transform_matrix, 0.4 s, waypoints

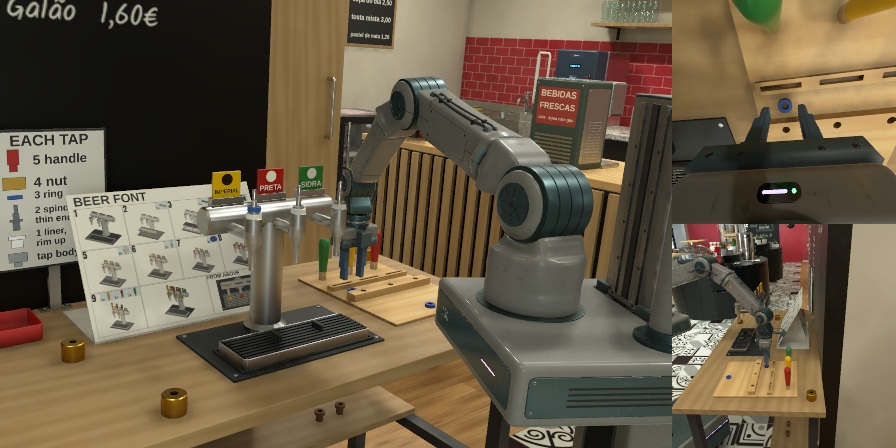R 227 -622 56, 1 1 -100, -87 -50 -1, 40. Base. Camera 531 971 581, -15 -96 -24, -99 14 6
matrix: 0.501 -0.866 0.006 0.227 -0.866 -0.501 0.008 -0.622 -0.004 -0.009 -1.000 0.056; gripper: 0.040
base: 0.000 0.000 0.000

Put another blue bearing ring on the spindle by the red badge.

matrix: 0.501 -0.865 0.007 0.223 -0.865 -0.501 0.005 -0.617 -0.001 -0.008 -1.000 0.021
